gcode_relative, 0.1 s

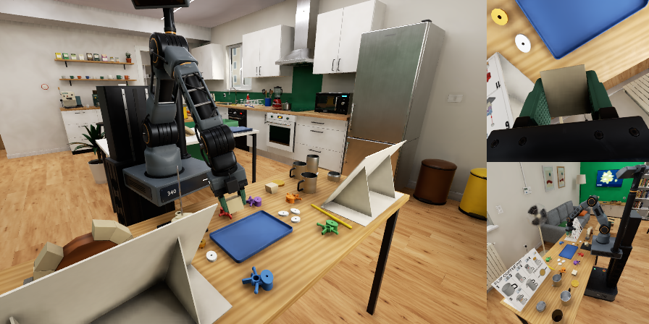R 481 -33 972, 6 21 -98, 45 87 21, 45. Base. Camera 886 -448 1286, -62 71 -32, 75 66 0

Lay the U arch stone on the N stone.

G91 G1 X-14.1 Y-16.9 Z6.2 A-1.0 B-1.0 C5.5 S32.5
